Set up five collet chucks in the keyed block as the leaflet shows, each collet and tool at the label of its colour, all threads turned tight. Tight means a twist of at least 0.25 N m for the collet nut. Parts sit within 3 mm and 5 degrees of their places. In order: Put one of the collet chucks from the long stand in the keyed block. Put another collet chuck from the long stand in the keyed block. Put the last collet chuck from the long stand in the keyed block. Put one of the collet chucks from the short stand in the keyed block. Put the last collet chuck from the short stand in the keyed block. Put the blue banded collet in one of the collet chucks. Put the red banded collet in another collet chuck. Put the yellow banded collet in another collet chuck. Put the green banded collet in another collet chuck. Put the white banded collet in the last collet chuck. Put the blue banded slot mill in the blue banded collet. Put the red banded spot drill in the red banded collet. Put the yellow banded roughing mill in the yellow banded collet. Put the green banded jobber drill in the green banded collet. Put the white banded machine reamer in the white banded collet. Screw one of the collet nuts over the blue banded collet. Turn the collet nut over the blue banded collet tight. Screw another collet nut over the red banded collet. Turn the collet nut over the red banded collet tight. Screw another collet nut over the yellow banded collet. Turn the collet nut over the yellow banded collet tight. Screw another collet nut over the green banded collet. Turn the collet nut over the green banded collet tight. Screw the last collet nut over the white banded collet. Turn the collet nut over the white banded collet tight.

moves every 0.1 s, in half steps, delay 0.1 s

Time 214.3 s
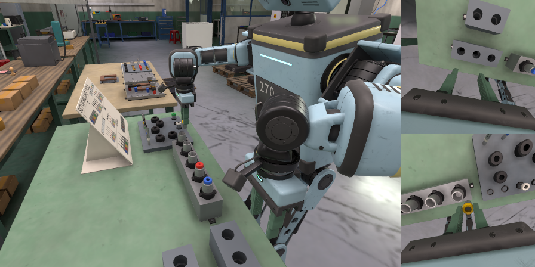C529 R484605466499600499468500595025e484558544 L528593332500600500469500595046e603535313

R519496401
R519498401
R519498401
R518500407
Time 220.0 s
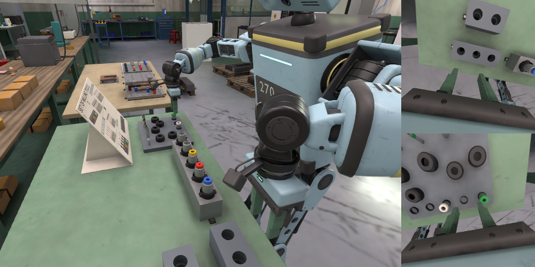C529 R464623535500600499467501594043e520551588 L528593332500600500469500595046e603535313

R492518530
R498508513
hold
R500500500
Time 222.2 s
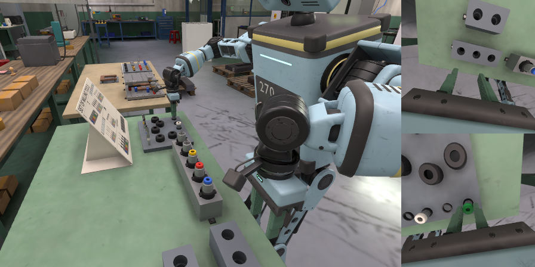C529 R461632545499600499468500595025e522551589 L528593332500600500469500595046e603535313

R510454457
R515454429
R519462408e465504479
R523470399
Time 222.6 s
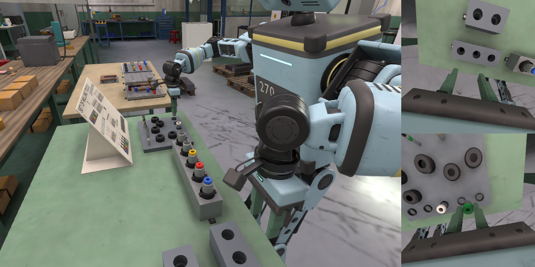C529 R463623536499600499468500595025e520551588 L528593332500600500469500595046e603535313

R522470397
R523472396
R523474396
R523472396
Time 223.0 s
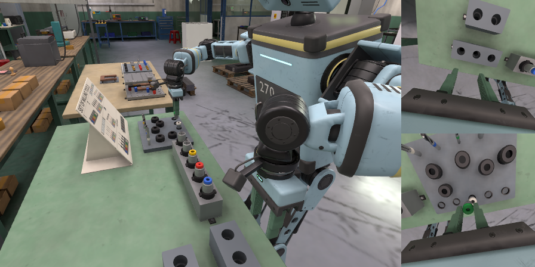C529 R470616511499600500468500595025e510553581 L528593332500600500469500595046e603535313

R523472396
R523472396e438506429
R524472398
R524474398
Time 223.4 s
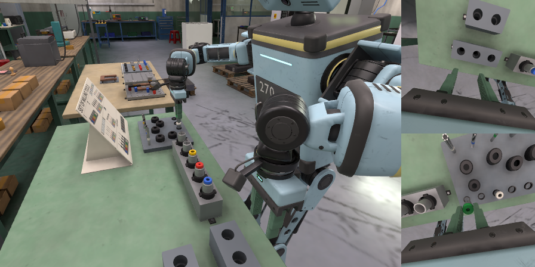C529 R475609488498600499468500595025e496556567 L528593332500600500469500595046e603535313

R523478396
R522482395
R522488395
R523492396
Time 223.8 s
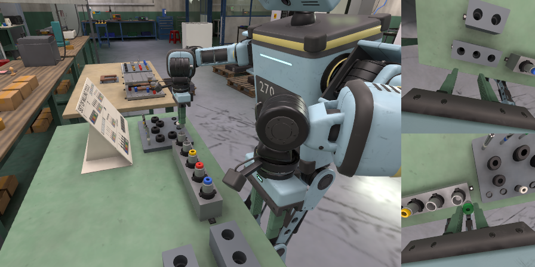C529 R481605465499600499468500595025e485558546 L528593332500600500469500595046e603535313

R524496401
R520500415
R513508439
R507512464
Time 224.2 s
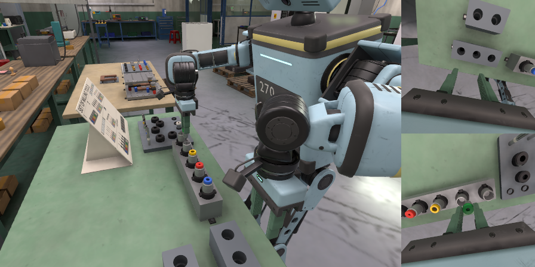C529 R486604445499600500468500595025e479559524 L528593332500600500469500595046e603535313

R504508486
R502500496
hold
hold
R499512503500498500500
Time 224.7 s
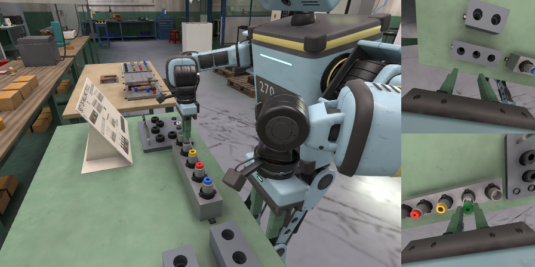C529 R487606442499600499468501595025e479560520 L528593332500600500469500595046e603535313

R499524503
R501530502
R500530500
R500526500
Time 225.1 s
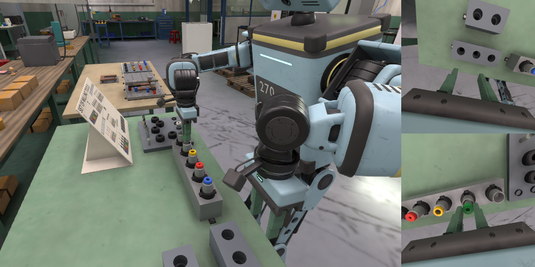C529 R486610442499600499467501594025e480562520 L528593332500600500469500595046e603535313

R500518500
hold
hold
hold
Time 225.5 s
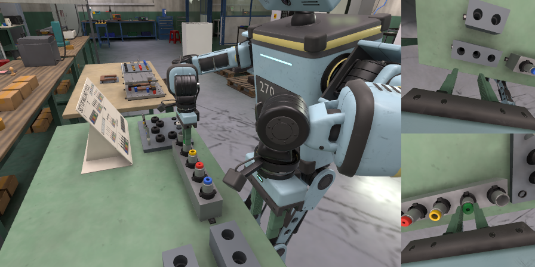C529 R486614442499600499467501594025e480564520 L528593332500600500469500595046e603535313

R500504500499500498515
hold
hold
hold
R500490500
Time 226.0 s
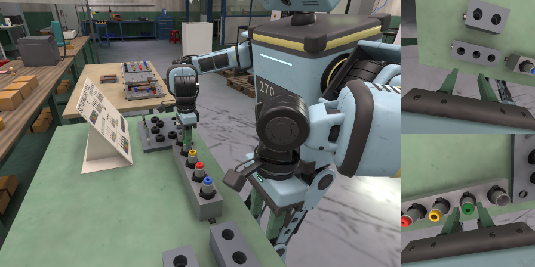C529 R486614442500600499467501594040e480565521 L528593332500600500469500595046e603535313

R500474500
R496466516500500500503
R490468547
R484482576
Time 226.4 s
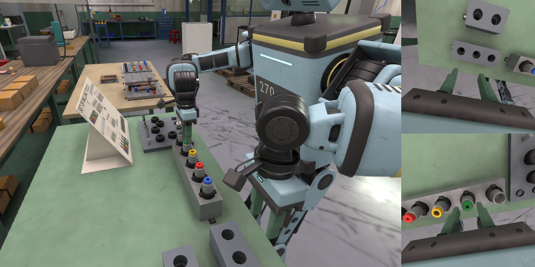C529 R486610444500600498467501594040e480562522 L528593332500600500469500595046e603535313

R482500593e516486592
R482512601
R480514602
R480520602
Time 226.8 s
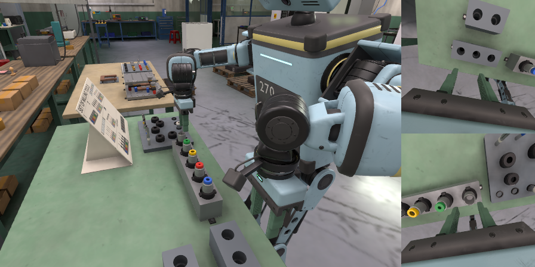C529 R482609463499600498467501594043e483559542 L528593332500600500469500595046e603535313

R480522602
R481526599
R480530597
R481532596
